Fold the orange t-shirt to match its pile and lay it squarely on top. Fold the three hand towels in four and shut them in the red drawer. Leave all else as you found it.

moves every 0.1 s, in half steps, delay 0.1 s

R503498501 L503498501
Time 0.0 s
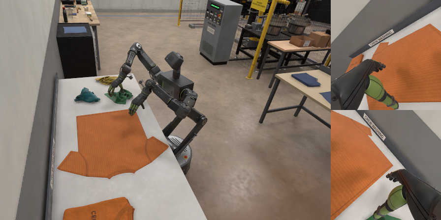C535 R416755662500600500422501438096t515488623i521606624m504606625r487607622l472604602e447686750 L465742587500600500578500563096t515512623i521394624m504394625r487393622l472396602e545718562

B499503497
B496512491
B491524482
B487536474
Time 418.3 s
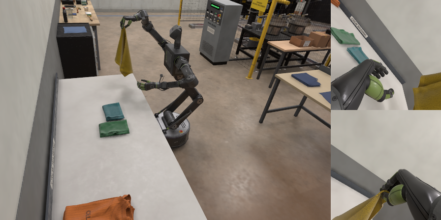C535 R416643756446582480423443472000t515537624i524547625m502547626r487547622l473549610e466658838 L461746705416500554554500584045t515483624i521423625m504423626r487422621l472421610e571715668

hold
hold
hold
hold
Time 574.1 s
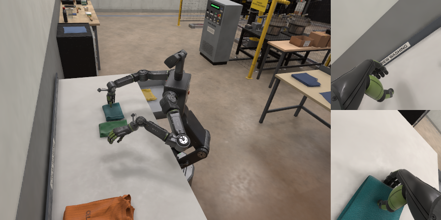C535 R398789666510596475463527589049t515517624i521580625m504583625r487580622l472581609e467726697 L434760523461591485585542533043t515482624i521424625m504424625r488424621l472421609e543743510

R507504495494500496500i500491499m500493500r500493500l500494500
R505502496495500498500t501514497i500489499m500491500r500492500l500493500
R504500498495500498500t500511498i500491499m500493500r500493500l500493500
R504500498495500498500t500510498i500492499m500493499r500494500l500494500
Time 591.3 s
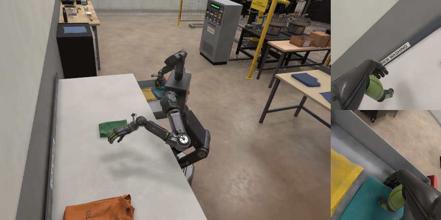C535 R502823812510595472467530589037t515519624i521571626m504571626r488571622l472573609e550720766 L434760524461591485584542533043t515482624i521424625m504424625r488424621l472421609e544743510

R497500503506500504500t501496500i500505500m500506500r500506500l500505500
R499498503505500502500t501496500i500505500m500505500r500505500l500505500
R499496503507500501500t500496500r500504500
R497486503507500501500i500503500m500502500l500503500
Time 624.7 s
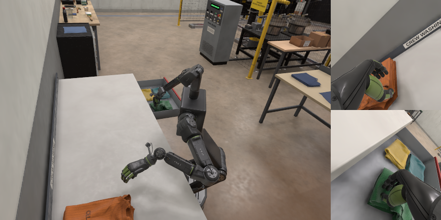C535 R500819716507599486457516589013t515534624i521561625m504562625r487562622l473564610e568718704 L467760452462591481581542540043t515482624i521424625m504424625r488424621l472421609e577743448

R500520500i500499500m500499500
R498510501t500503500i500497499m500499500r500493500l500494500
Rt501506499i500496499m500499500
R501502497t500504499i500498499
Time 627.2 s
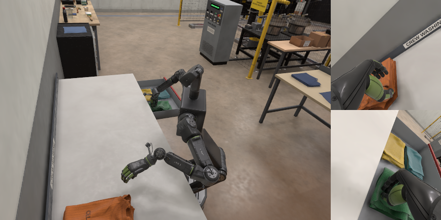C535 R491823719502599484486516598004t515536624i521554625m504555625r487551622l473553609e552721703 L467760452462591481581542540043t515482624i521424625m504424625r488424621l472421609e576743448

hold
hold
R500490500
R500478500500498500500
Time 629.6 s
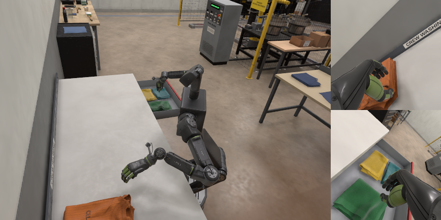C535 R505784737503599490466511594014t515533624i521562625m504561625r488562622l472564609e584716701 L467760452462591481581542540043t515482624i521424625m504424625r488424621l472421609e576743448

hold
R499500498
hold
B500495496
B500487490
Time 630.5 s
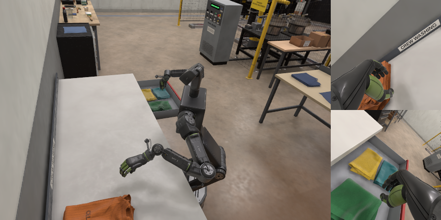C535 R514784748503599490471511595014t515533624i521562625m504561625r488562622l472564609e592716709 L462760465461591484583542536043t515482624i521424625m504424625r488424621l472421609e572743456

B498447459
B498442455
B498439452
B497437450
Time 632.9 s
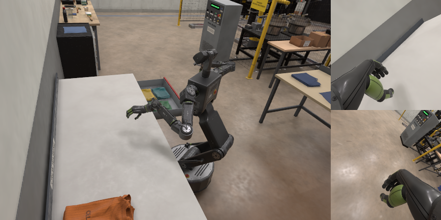C535 R620784826498599489513511599014t515533624i521562625m504561625r488562622l472564609e675716757 L456760590458591501591542498043t515482624i521424625m504424625r488424621l472421609e551743536

R475506489512480501500t501504499i500497499m500499500
R468506488515474504500t500499500i501500500m500501500r500499500l500499500
R465508485518472505500t500503500i500498500m500499500
R465508480517470504500t500499501
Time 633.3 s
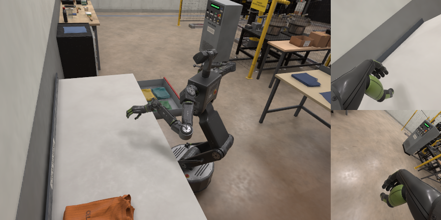C535 R616785824498600496502504600011t515534623i521560625m504561625r488562622l472564609e676716756 L456760590458591501591542498043t515482624i521424625m504424625r488424621l472421609e551743536

R467510480517470504500t500503499
R467510480517472504500t500498500i500501500m500501500l500499500
R467510480515472504500t500503499i500498499m500499500
R466510478516472506500t500499501i500499500r500499500
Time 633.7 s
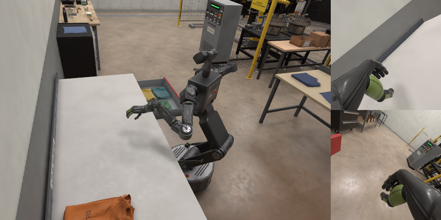C535 R608788820494599509477490597010t515535623i521559625m504561625r488561622l472562609e678716754 L456760590458591501591542498043t515482624i521424625m504424625r488424621l472421609e551743536

R467512475518472505500t500503500i500498500m500499500
R467512475517472504500t500499501i500500501m500498501l500499500
R467512475517470504500t500503499i500499500m500499500
R467512475517470504500t500498500i500501500m500501500r500499500e507516490
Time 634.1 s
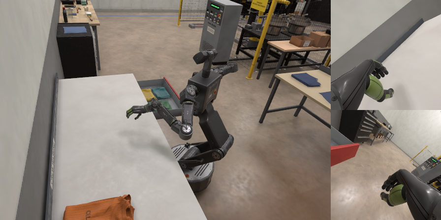C535 R601790815487597519458477588008t515536624i521558625m504560625r488560622l473562609e679716753 L456760590458591501591542498043t515482624i521424625m504424625r488424621l472421609e551743536

R469514474516472506500t500500501i501500500m500499500
R469514474515472509500t500498501m499500500r500499500l500499500
R474516470513472510500t500504499i500497499m500498499
R478516466510472513500t500501500i499500500m500499500r500499500l500499500
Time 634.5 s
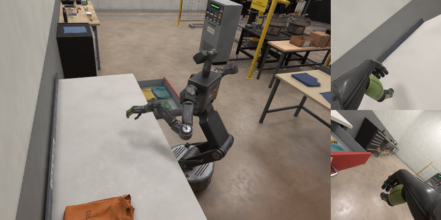C535 R594793809478594527442465573008t515535625i521558625m504559625r488559622l473561609e680720751 L456760590458591501591542498043t515482624i521424625m504424625r488424621l472421609e551743536

R486512467507478512500t500504499i499498500
R491510474506484508500t501508498i500497499m500498500
R492508477506488508500t501512496i500494498m500497499e508518483
R492508477504486509500t500497501i500500501m500499500r500499500l500499500e503498497
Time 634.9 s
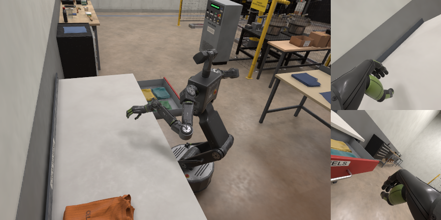C535 R591796802466590528434456560002t515540623i521556625m504558625r488558622l473560609e684729745 L456760590458591501591542498043t515482624i521424625m504424625r488424621l472421609e551743536

R493510475503486507500t500497501i500500501e501482506
R495510474504486505500t499494502i500501501e494474516
R495508474505486507500i500501500e494474516
R494506472504486509500e487476521
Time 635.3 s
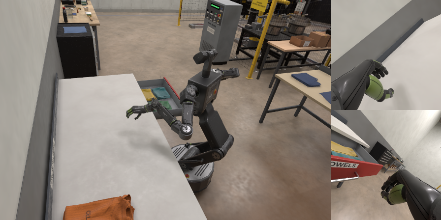C535 R590798797458587527431450552001t515540624i521555625m504556625r488557622l473559609e683726746 L456760590458591501591542498043t515482624i521424625m504424625r488424621l472421609e551743536

R495510463505484511500i500500499m500499500r500499500l500499500e483470527
R493516449507478512500i500499500e470466542
R492520438510472513500t500505500i500495500m500495500r500495500l500495500e454470555
R491520434509470516500i500496500l500495500e446482556
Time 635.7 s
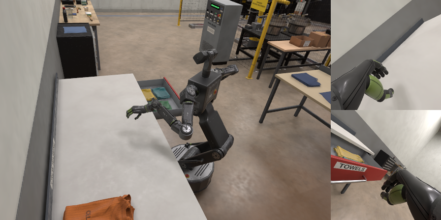C535 R589800788449582525429443541003t515538624i521556625m504556625r488556622l473558609e679720752 L456760590458591501591542498043t515482624i521424625m504424625r488424621l472421609e551743536

R489520435509470516500t500505500i500495500m500496500r500495500
R489520435509470516500t501505498i500497499
R485522437509472516500t501512496i499492498m500497499
R481520443505472515500t502513496i499492497e443530534
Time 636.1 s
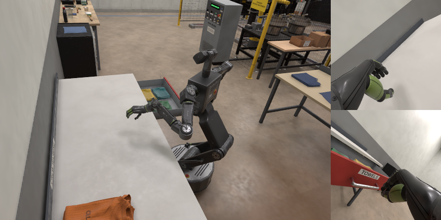C535 R587804774435574517429432521000t515542625i521552626m504551625r488551622l473553609e667718763 L456760590458591501591542498043t515482624i521424625m504424625r488424621l472421609e551743536

R479520443502472514500t501504499i500496499m500499500e453540523
R479520442500472515500e458540519
R474520441501472517500t501502500e460546513
R472520442500472515500t501502499i500497499e466550506
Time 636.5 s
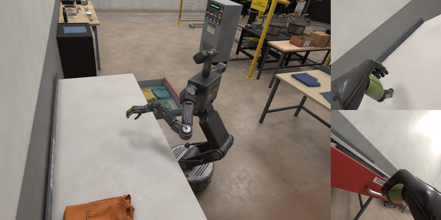C535 R583808760424565504436424505000t514543624i521552626m504551626r488550622l473553609e656726769 L456760590458591501591542498043t515482624i521424625m504424625r488424621l472421609e551743536

R473520440498472516500e470552500
R471520439498470516500e469552498
R472518447499474513500t500504499m500499499
R478512460500482511500
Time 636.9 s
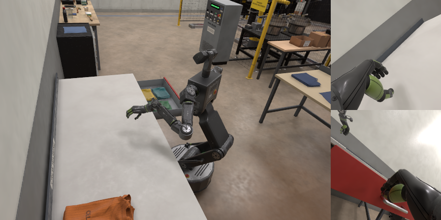C535 R577812746417554487446416493000t515542624i522552626m504550625r488550622l473553609e648737770 L456760590458591501591542498043t515482624i521424625m504424625r488424621l472421609e551743536

R487506475501488506500t501505499i499497499
R493502490
Rt501504499
Rt501503499
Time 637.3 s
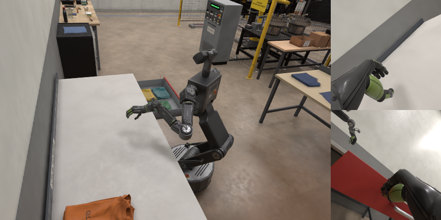C535 R574814739416550479452413488000t514543624i521552626m504550625r488550622l473553609e644742770 L455760590458591501591542498043t515482624i521424625m504424625r488424621l472421609e551743536

Ri500497499
hold
hold
hold
hold
hold
R500500500
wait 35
R488504499499500503500
R480506494498498505500
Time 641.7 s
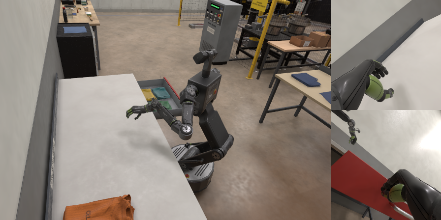C535 R574814739416550479451413488000t515542624i521552626m504550625r488550622l473553609e644742770 L455760590458591501591542498043t515482624i521424625m504424625r488424621l472421609e551743536

R477508493498498505500
R477508493500498504500
R475506493500500504500
R476504491498500505500
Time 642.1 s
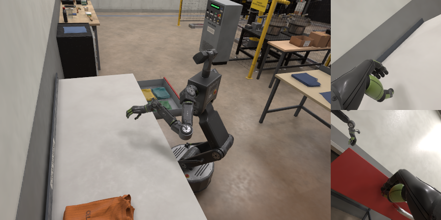C535 R570816738415547477455412488000t515542624i521552626m504550625r488550622l473553609e640746769 L455760590458591501591542498043t515482624i521424625m504424625r488424621l472421609e551743536

R477504493
R475502493499498503500
R473500492
R470500491
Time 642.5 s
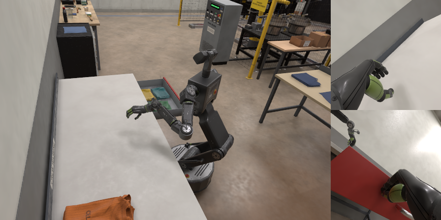C535 R565816736413544476458410488000t514542625i521551626m504550625r488550622l473553609e637749769 L456760590458591501591542498043t515482624i521424625m504424625r488424621l472421609e551743536

R470500491
R470500491
R467500490t500504498
R465500489i500499499
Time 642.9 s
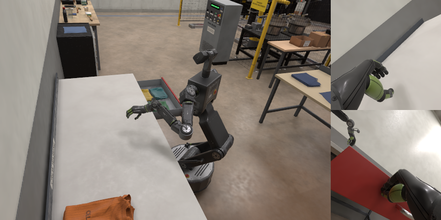C535 R559817734413544476458410488000t514542624i521551626m504550625r488550622l473553609e634750769 L456760590458591501591542498043t515482624i521424625m504424625r488424621l472421609e551743536

R459500487
R454500485
R445500480
R438500479
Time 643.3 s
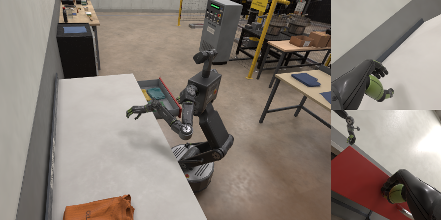C535 R551817731413544476458410488000t514542624i521550625m504550625r488550622l473553609e631753768 L456760590458591501591542498043t515482624i521424625m504424625r488424621l472421609e551743536

R436498478
R438498479
R438498479
R438498479t501504499e457514493
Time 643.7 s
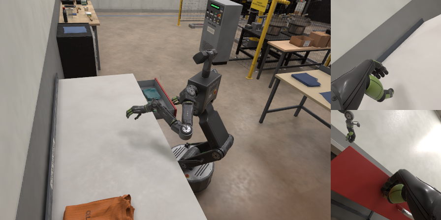C535 R539817726413544476458410488000t514542624i521550625m504550625r488550622l473553609e624756767 L455760590458591501591542498043t515482624i521424625m504424625r488424621l472421609e551743536

R438498479e457514491
R438498479t501503499e458514490
R438500479i500501501
R440498478
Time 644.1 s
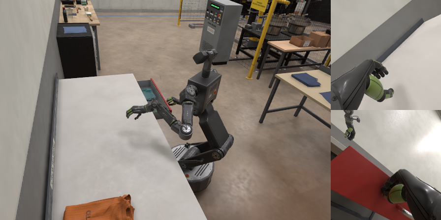C535 R527817722413544476458410488000t514541624i521550625m504550625r488550622l473553609e615759765 L455760590458591501591542498043t515482624i521424625m504424625r488424621l472421609e551743536

R440498478
R440498478i501501500
R440498478
R438498479
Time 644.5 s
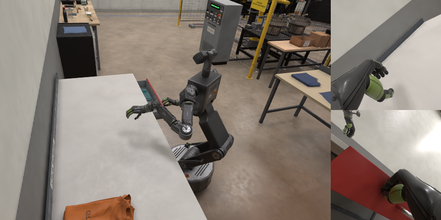C535 R516817718413544476458410488000t514541624i521550625m504550625r488550622l473553609e607762762 L455760590458591501591542498043t515482624i521424625m504424625r488424621l472421609e551743536

R438498479t500503498
R440498478500502500500
R440498478
R442498477
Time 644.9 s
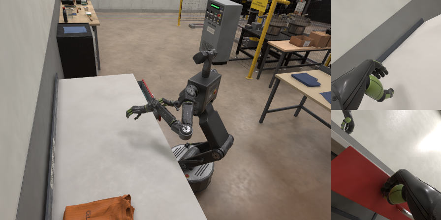C535 R502817713413544477458410489000t513541623i522549625m504550625r488550622l473553609e599765757 L455760590458591501591542498043t515482624i521424625m504424625r488424621l472421609e551743536

R445498480
R453498482
R459498485
R464498487
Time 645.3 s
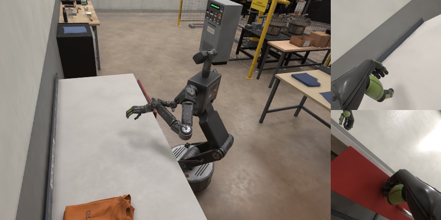C535 R493817709413544477458410488000t513541623i522549625m504550625r488550622l473553609e591767752 L455760590458591501591542498043t515482624i521424625m504424625r488424621l472421609e551743536

R469498490
R474498490
R477498493
R482498493
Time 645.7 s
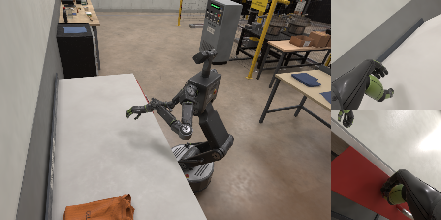C535 R486817707413544477458410488000t513541623i522549625m504550625r488550622l473553609e586768748 L455760590458591501591542498043t515482624i521424625m504424625r488424621l472421609e551743536

R487498495
R489498496
hold
hold
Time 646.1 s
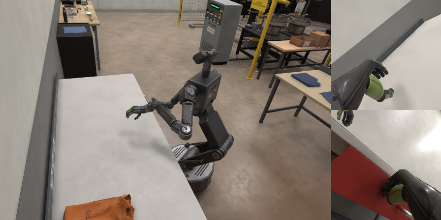C535 R483817706413544477458410489000t513541623i522549625m504550625r488550622l473553609e584768746 L455760590458591501591542498043t515482624i521424625m504424625r488424621l472421609e551743536

hold
R493498499
R489498496
R487498495
R487498495
